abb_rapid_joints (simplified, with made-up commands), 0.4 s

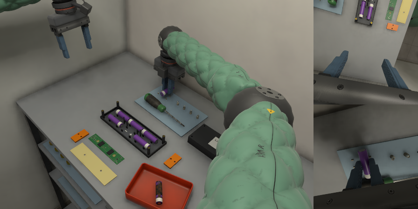R joints 70 18 -80 46 73 -79 63, 1031 -183 42, 0 0 -100, -58 -81 0, 16. L joints 76 27 -76 71 87 -91 -83, 945 110 228, -12 -17 -98, -81 58 0, 74. Torso joints 843. Base. Camera 208 -236 698, 74 8 -67, 14 -99 4
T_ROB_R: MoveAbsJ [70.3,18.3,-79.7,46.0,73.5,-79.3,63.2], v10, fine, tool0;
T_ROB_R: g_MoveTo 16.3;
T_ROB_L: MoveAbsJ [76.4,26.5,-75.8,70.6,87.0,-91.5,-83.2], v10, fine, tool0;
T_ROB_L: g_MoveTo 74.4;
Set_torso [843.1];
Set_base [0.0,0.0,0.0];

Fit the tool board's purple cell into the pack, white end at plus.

T_ROB_R: MoveAbsJ [71.5,23.2,-82.2,59.3,74.5,-81.2,51.6], v150, fine, tool0;
T_ROB_R: g_MoveTo 0.3;
